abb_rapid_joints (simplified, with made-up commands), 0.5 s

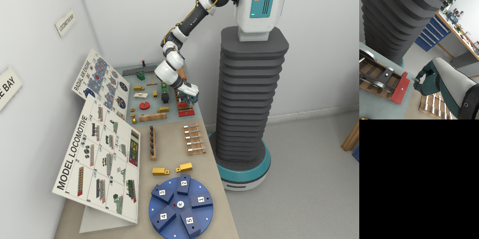R joints -3 47 113 86 -97 -79, 306 -307 929, 0 1 -100, -22 97 1, 2, tips 15 34 124, 16 57 126, 7 45 63, -10 42 56, -22 42 51. Torso joints 449. Base. Camera 1099 -215 1553, -72 -14 -67, -13 99 -8
MoveAbsJ [-3.0,47.4,112.9,86.2,-97.3,-79.2], v10, fine, tool0;
g_MoveTo 1.7;
Set_thumb [14.9,34.2,123.7];
Set_index [16.0,56.6,125.5];
Set_middle [6.7,45.1,63.5];
Set_ring [-10.1,42.5,56.1];
Set_little [-22.1,41.6,50.9];
Set_torso [449.1];
Set_base [0.0,0.0,0.0];

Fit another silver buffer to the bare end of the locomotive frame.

MoveAbsJ [-3.2,43.0,109.8,81.6,-99.0,-83.2], v60, fine, tool0;
g_MoveTo 0.0;
Set_thumb [15.9,40.7,121.9];
Set_index [17.0,49.0,123.5];
Set_middle [6.7,45.1,63.0];
Set_ring [-10.4,42.8,56.5];
Set_little [-21.6,41.6,51.3];
